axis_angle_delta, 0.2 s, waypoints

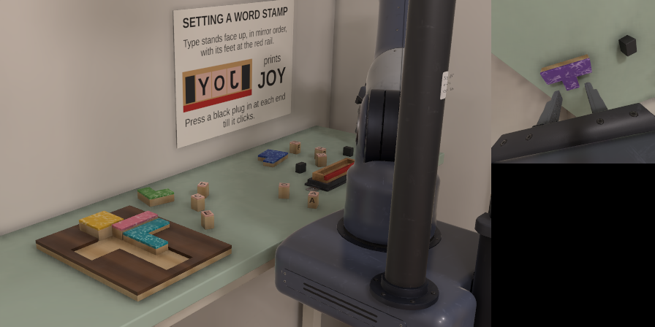R 453 -526 45, 34 -7 -94, 19 98 0, 44. Camera -434 845 496, 66 -68 -32, -72 -70 1

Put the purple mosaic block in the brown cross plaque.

position: 0.0 0.0 -1.5
